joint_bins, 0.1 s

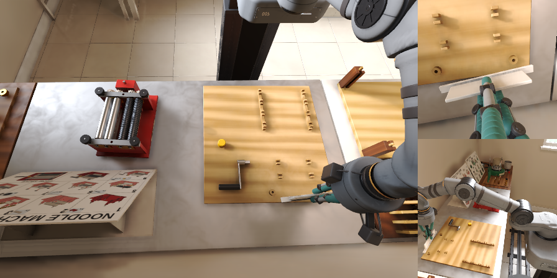R joints -10 5 63 51 -22 77 129, 718 72 87, 2 0 -100, -56 83 -1, 12. Torso joints 767. Base. Camera 763 -239 632, -37 3 -93, 4 100 2

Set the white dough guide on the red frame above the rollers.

132 130 117 141 129 126 115 13 128 128 128 128
